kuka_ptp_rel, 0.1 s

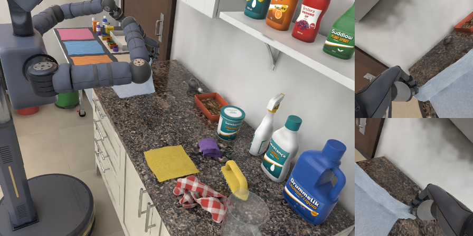R joints 95 21 -77 96 55 -91 69, 600 -24 919, 11 0 -99, 99 2 11, 0, tips 14 41 125, 21 51 126, 4 49 125, -13 47 122, -28 49 109. L joints 94 54 -75 97 72 -70 33, 627 254 918, 11 -3 -99, -97 19 -12, 0, tips 16 -46 123, 23 -53 126, 2 -46 125, -13 -47 122, -28 -49 110. Torso joints 675. Base. Camera -82 -1224 1509, 50 66 -56, 84 -53 12

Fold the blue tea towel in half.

R: PTP_REL {A1 1.08, A2 -0.91, A3 -0.46, A4 -4.14, A5 1.90, A6 1.18, A7 -2.53}
L: PTP_REL {A1 0.88, A2 -2.71, A3 -0.13, A4 -4.50, A5 0.83, A6 -1.12, A7 -1.95}
SET_torso({t1 -3.2})
